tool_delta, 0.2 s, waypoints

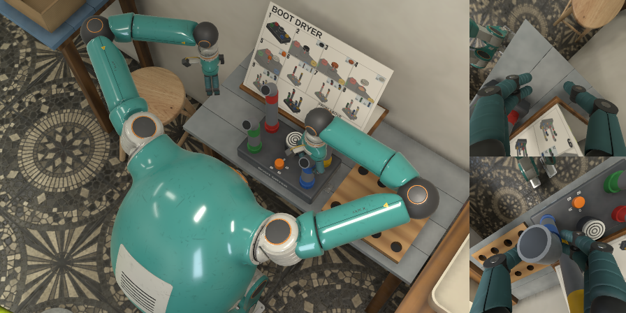R 131 1508 725, -3 100 1, -41 -2 91, 33, tips 0 -25 145, 12 27 146, -12 24 146. L -153 1549 1034, 1 100 -1, -2 1 100, 50, tips 0 34 145, 12 -33 146, -12 -33 147. Base. Camera 1701, -5 89 44, 100 6 0

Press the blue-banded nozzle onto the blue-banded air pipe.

R499498499500500500527t500486501i500512500m500515500 L500500500501499500501t500501500i500500500m500500500 B500500500
